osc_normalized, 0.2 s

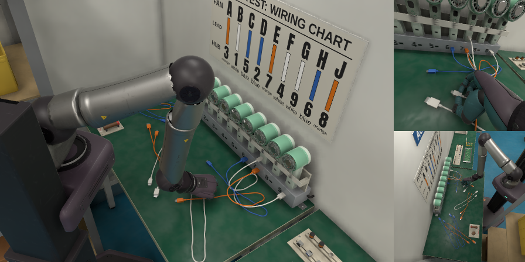R 271 -325 -4, 40 15 -90, 36 -93 0, 2, tips 18 34 106, 19 57 108, 7 43 65, -9 41 58, -21 40 53. Base. Camera -459 -472 901, 73 17 -66, 24 -97 1

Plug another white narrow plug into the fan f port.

[0.004, -0.001, 0.091, 0.001, 0.001, -0.007, 1.00, 0.000, 0.000, 0.000, 0.000, 0.000, 0.000, 0.000, 0.007, -0.008, -0.003, 0.003, -0.006, -0.001, 0.003, -0.009, 0.000, 0.000, 0.000]
